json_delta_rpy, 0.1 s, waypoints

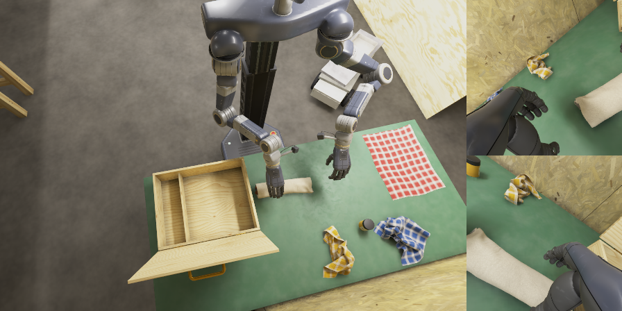R 496 -72 921, 2 9 -100, 100 -7 2, 94, tips 15 -8 124, 21 101 125, 4 101 125, -13 102 122, -28 101 104. L 500 173 963, 6 -8 -100, -99 14 -7, 52, tips 15 -13 125, 21 -80 125, 4 -80 125, -13 -81 122, -27 -83 109. Base. Camera 774 -347 2060, -38 9 -92, 23 97 0

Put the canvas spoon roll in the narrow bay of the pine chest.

{"right": {"position": {"x": 5.7, "y": 11.8, "z": -10.6}, "rotation": {"roll": 0.8, "pitch": -1.4, "yaw": 0.9}, "grip": 0.99, "thumb": {"thumb_x": 0.0, "thumb_y": -1.5, "thumb_z": 0.0}, "index": {"index_x": 0.0, "index_y": 0.6, "index_z": 0.0}, "middle": {"middle_x": 0.0, "middle_y": 0.1, "middle_z": 0.0}, "ring": {"ring_x": 0.8, "ring_y": 1.5, "ring_z": 0.0}, "little": {"little_x": 0.5, "little_y": 0.4, "little_z": -0.2}}, "left": {"position": {"x": 0.1, "y": -0.3, "z": -0.6}, "rotation": {"roll": 0.0, "pitch": 0.2, "yaw": 0.3}, "thumb": {"thumb_x": 0.1, "thumb_y": 0.1, "thumb_z": 0.0}, "index": {"index_x": 0.1, "index_y": 0.8, "index_z": 0.0}, "middle": {"middle_x": 0.0, "middle_y": 0.9, "middle_z": 0.0}, "ring": {"ring_x": 0.0, "ring_y": 0.4, "ring_z": 0.0}, "little": {"little_x": 0.1, "little_y": -0.1, "little_z": -0.2}}, "base": {"forward": -0.4, "left": 0.0, "turn_left": 0.0}}
